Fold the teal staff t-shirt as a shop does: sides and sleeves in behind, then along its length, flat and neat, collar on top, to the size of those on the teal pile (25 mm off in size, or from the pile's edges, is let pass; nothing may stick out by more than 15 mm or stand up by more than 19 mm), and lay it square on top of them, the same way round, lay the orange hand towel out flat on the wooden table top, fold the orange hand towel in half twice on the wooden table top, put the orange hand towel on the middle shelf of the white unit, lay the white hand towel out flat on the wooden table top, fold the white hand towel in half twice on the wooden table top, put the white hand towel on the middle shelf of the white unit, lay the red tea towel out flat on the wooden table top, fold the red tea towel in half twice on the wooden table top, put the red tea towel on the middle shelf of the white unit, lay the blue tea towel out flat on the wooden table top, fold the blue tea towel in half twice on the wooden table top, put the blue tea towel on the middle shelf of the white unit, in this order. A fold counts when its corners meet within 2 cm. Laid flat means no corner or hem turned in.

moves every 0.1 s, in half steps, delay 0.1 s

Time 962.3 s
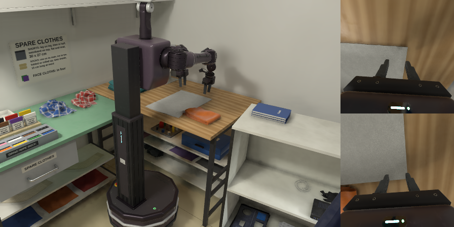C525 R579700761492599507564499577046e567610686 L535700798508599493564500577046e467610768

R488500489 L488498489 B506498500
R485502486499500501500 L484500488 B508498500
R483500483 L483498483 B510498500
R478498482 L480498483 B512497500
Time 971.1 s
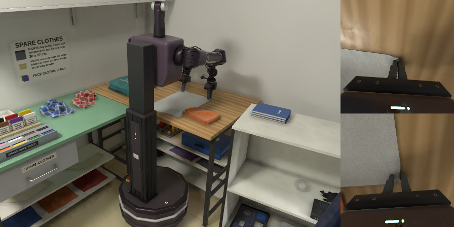C525 R586714765496600495564507577013e585615701 L536714803486598483563522575003e487613781

R492502491496500504494
R492502491496500504494
R495502491496500504500
hold
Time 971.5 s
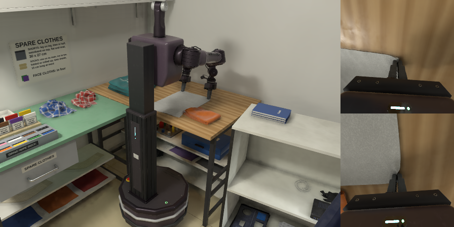C525 R585714764493599492564511576004e584615702 L536714803486598483563522575003e487613781

hold
hold
R496500493 L495500494501500499500
R496496493 L495498494502500496500
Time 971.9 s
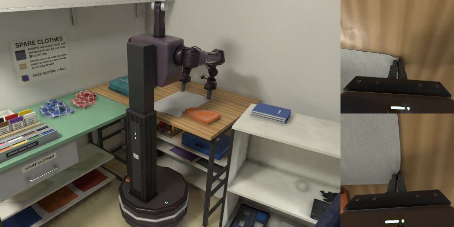C525 R585714764492599491564512576004e584615702 L536714803486598483563522575003e486613782

R495490491501500501500 L492492494503500495500
R494484490 L491482492505500493500
R494478490503500500500 L494476490506498492500
R491474490504500502500 L492472488506498492500
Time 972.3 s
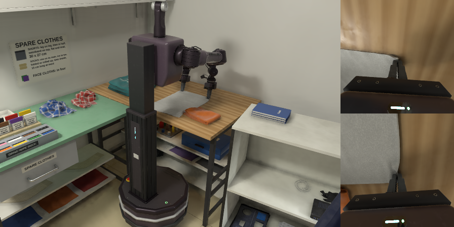C525 R584711763491599492564512576004e587613699 L535711802491599487563516576003e478610786

R492472488504500502500e518480487 L491470487503500492500
R491472487503500500500e515472487 L491470487503500492500
R488468484507500499500e525474477 L489468488506500489500
R487464482511502498500 L487464485508500488500
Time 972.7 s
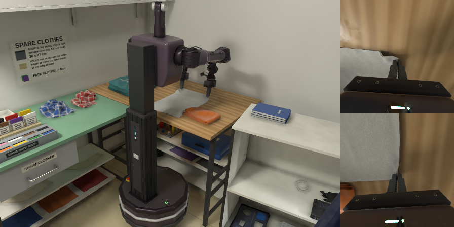C525 R582706761491599495564510577004e593608694 L533706800497599490564510576003e467607790

R484458479514502495500 L487456479506500486500
R484454476516500497500 L482456476505500488500
R482454476516500497500 L480456475506500486500
R480456475513500497500 L480456475506500486500
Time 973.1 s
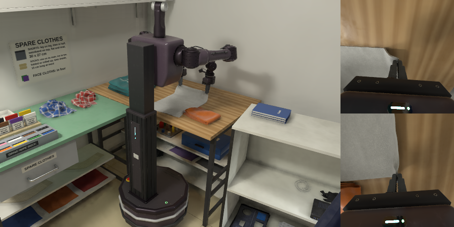C525 R578695756495600508564498577004e602603683 L529695795508600496564498577003e453603792

R479458473513498497500 L479456473506500489500
R478458472512498495500 L478458472506500489500
R475458469512500495500 L476458470506500489500
R474462467512500495500 L474462467508500491500
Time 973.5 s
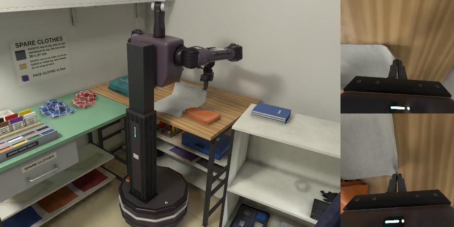C525 R574686750498599517564488576004e606600674 L524686789517599501564488576003e440600792

R478470472510500496500 L478468472506500492500
R483478478506500498500e505486485 L484476479503500495500
R492488488 L492488488
hold
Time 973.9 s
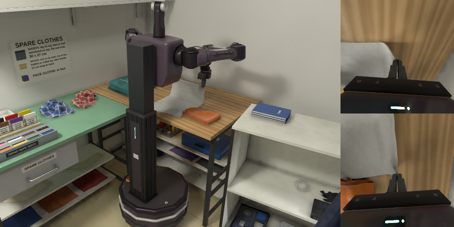C525 R570681746501597522563482575004e608597669 L520681785521598504563483576003e434599790

hold
L499500499501502499500
hold
hold
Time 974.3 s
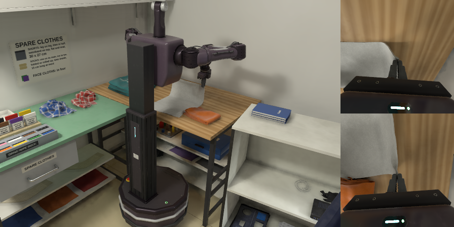C525 R570681746500598522563483576004e608597670 L521681785522597504563483575003e434599790

hold
hold
L501498499
R500498500 L503498500
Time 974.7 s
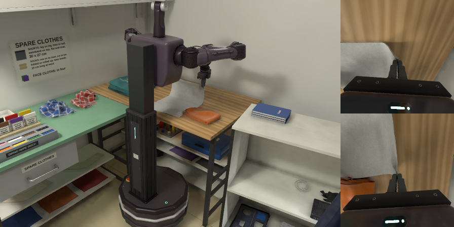C525 R570681746500598522563483576004e608597670 L521681785522597504563483575003e434599790

hold
hold
hold
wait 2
B496500500
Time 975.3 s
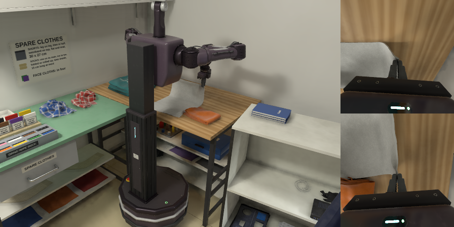C525 R570681746500598522563483576004e607597670 L521681785522597504563483575003e434599790

B486500500
B472500500
L495494491 B459500500
B449500500
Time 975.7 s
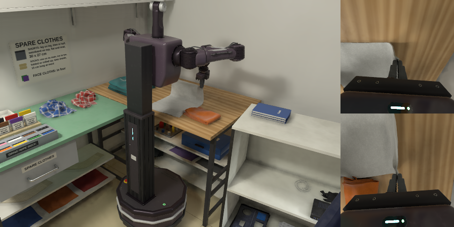C525 R561681736500598522563483576004e601597661 L512681775522598504564483575003e426599782

R496496493 B442500500
B440500501
B441500501
B446501500
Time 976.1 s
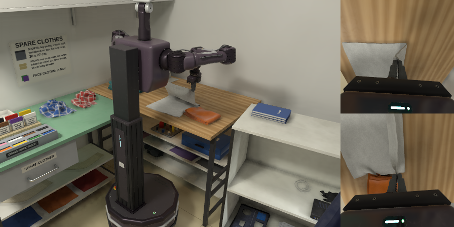C525 R546681717500598522563483576004e584597641 L497681756522597504563482575003e410599762

B453501500
B464500500
B476500500
B490500500
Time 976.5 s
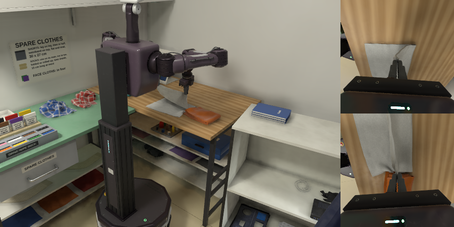C525 R535681704501598522563483576004e573597629 L486681744522597505563482575003e400599749

hold
hold
hold
hold
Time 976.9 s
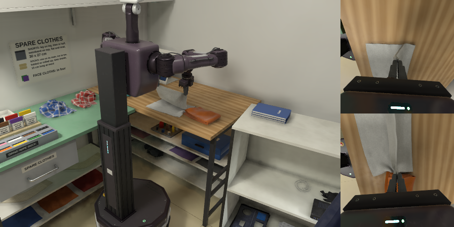C525 R536682706500598521563483576004e573597629 L487682745522598504563483575003e399599749

hold
hold
hold
hold
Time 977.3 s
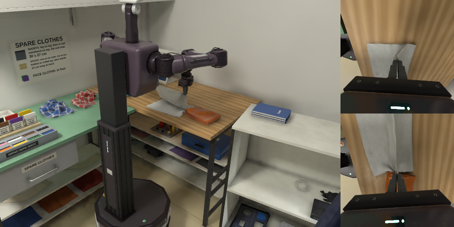C525 R535681705500598522563483576004e573597629 L486681744522597504563482575003e399599749

hold
hold
hold
hold
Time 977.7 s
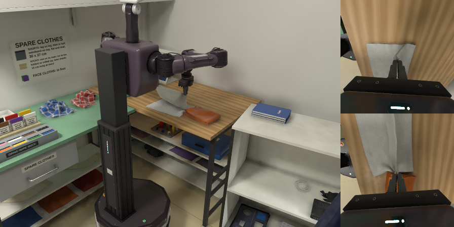C525 R535681705500598522563483576004e573597629 L486681744522597504563483575003e399599749

hold
hold
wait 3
R495506491501500499500 L494506490503500497500
R490516482504500496500 L487514482504500496500
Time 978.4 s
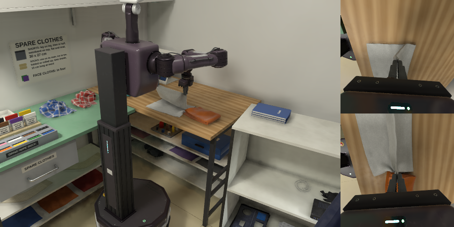C525 R535681705500598522563483576004e573598628 L486681744522597505563482575003e398600749

R485524474507500496500 L482524473506500495500
R481530469509500495500 L478530469507500493500
R478532469510500494500 L478532466508500491500
R479532470510500494500 L476532467508500491500
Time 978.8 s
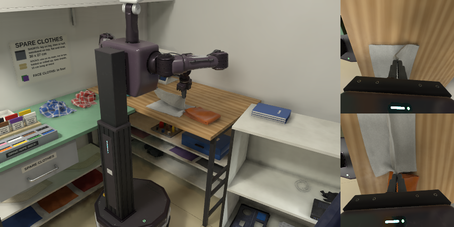C525 R532687699504596527562476575004e574602625 L482687738526596509562476574003e393603747

R480532472510500494500 L478534469508500491500
R483532472510500494500 L479532470508502491500
R485530474509500495500 L480530472507502493500
R482530473507500496500 L482528473507500493500
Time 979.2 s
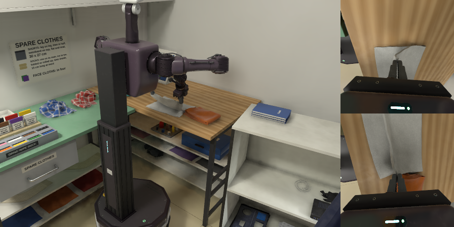C525 R528695693509593534561468572004e575607622 L477695732533593514561468572003e386607745

R483530475507498496500 L482528473506500492500
R484530476507498496500e496518493 L483528475505500493500
R486528478509500495500e498516494 L483528478506500495500
R487526479509500495500 L484526479507502493500
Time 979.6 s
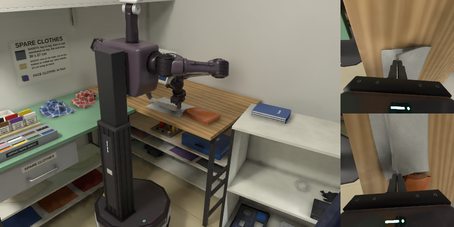C525 R524702688512591540559461570004e575611621 L473702726537591519559461571003e382610742

R490524482507500496500 L487524482505500493500
R490522485504500496500 L490522485503500495500
R491522487503500497500 L491522487504500496500
R494518490504500499500 L492520488504500496500
